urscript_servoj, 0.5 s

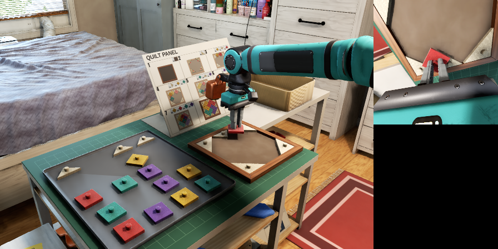R joints 3 12 91 0 77 -1, 773 -31 912, 0 1 -100, 3 100 1, 13. Camera 92 699 1411, 71 -54 -45, -61 -79 -1
servoj([0.0439, 0.2026, 1.5849, 0.0047, 1.3505, -0.0193])
rq_move(226)

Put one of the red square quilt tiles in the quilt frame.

servoj([0.0476, 0.2040, 1.5883, -0.0015, 1.3480, -0.0328])
rq_move(233)
